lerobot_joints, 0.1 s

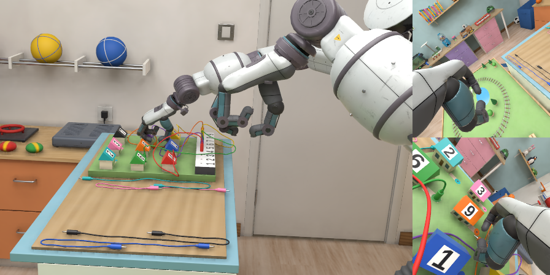R joints 127 60 -119 79 65 -39 27, 870 -558 70, 2 -28 -96, 100 8 0, 10, tips 24 37 133, 26 80 135, 9 54 92. L joints 27 82 38 129 84 -92 34, 519 450 405, 0 0 -100, -100 1 0, 8, tips 24 -39 133, 26 -79 135, 9 -54 93. Torso joints 406. Base. Camera 508 1424 688, 8 -96 -28, -99 -10 5
{"right_j1.pos": 127.0, "right_j2.pos": 59.9, "right_j3.pos": -118.7, "right_j4.pos": 79.0, "right_j5.pos": 64.9, "right_j6.pos": -38.6, "right_j7.pos": 27.1, "right_grip.pos": 8, "right_thumb_x.pos": 24.1, "right_thumb_y.pos": 37.1, "right_thumb_z.pos": 132.9, "right_index_x.pos": 25.9, "right_index_y.pos": 80.0, "right_index_z.pos": 135.1, "right_middle_x.pos": 8.6, "right_middle_y.pos": 54.3, "right_middle_z.pos": 92.1, "left_j1.pos": 27.2, "left_j2.pos": 82.1, "left_j3.pos": 38.1, "left_j4.pos": 129.0, "left_j5.pos": 84.4, "left_j6.pos": -92.3, "left_j7.pos": 33.7, "left_grip.pos": 6, "left_thumb_x.pos": 24.4, "left_thumb_y.pos": -38.5, "left_thumb_z.pos": 132.9, "left_index_x.pos": 26.1, "left_index_y.pos": -78.5, "left_index_z.pos": 135.4, "left_middle_x.pos": 8.5, "left_middle_y.pos": -54.5, "left_middle_z.pos": 92.7, "t1.pos": 405.9, "forward.pos": 0.0, "left.pos": 0.0, "turn_left.pos": 0.0}

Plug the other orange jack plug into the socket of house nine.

{"right_j1.pos": 127.5, "right_j2.pos": 59.1, "right_j3.pos": -120.3, "right_j4.pos": 80.2, "right_j5.pos": 54.6, "right_j6.pos": -41.3, "right_j7.pos": 31.6, "right_grip.pos": 8, "right_thumb_x.pos": 24.1, "right_thumb_y.pos": 37.5, "right_thumb_z.pos": 132.9, "right_index_x.pos": 25.6, "right_index_y.pos": 79.1, "right_index_z.pos": 135.0, "right_middle_x.pos": 8.6, "right_middle_y.pos": 54.5, "right_middle_z.pos": 92.6, "left_j1.pos": 27.2, "left_j2.pos": 82.1, "left_j3.pos": 38.1, "left_j4.pos": 129.0, "left_j5.pos": 84.4, "left_j6.pos": -92.4, "left_j7.pos": 33.8, "left_grip.pos": 6, "left_thumb_x.pos": 24.0, "left_thumb_y.pos": -38.1, "left_thumb_z.pos": 133.2, "left_index_x.pos": 25.8, "left_index_y.pos": -78.6, "left_index_z.pos": 135.5, "left_middle_x.pos": 8.5, "left_middle_y.pos": -54.9, "left_middle_z.pos": 91.9, "t1.pos": 406.2, "forward.pos": 0.1, "left.pos": -0.2, "turn_left.pos": 0.0}
